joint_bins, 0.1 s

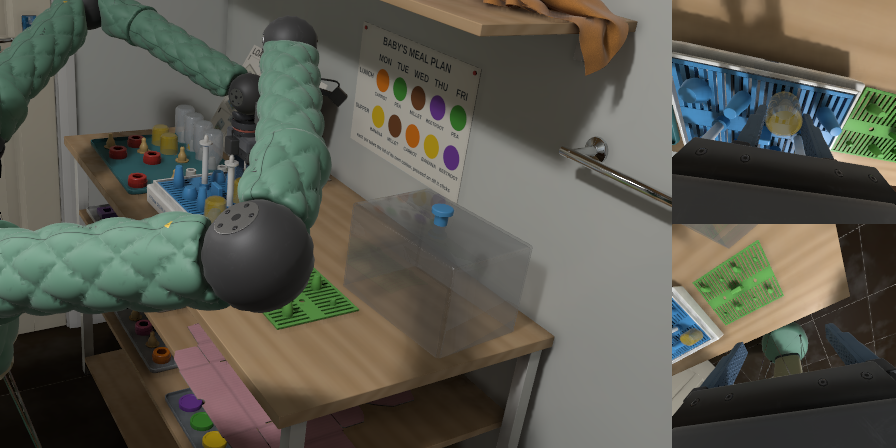R joints 116 44 -86 117 -63 101 -104, 600 -129 312, 0 0 -100, 0 -100 0, 110. L joints -49 123 51 121 107 -77 67, 645 306 102, 0 0 -100, 22 -98 0, 47. Torso joints 475. Camera 257 -1306 798, 33 85 -42, 94 -31 10

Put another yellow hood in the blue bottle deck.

128 128 128 128 128 128 128 255 129 129 126 128 128 129 128 142 128
